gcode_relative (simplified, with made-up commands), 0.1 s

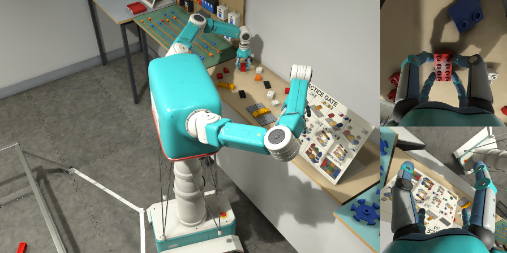R 383 -292 315, -1 0 -100, -15 99 0, 126, tips 0 -73 123, 72 0 123, 0 72 123, -72 0 123. L 479 538 19, 0 -1 -100, 92 40 0, 44, tips 0 28 123, 29 0 123, 0 -29 123, -28 0 123. Base. Camera -237 -1363 1375, 14 73 -67, 97 -24 -5

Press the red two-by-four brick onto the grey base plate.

T2 G91 G1 X0.0 Y0.0 Z0.0 A0.0 B0.0 C0.0 S24.9
T2 M100 (thumb) 0.0 -3.0 -1.4
T2 M100 (index) -3.2 0.0 -2.3
T2 M100 (middle) 0.0 4.1 -3.3
T2 M100 (ring) 4.0 0.0 -3.5
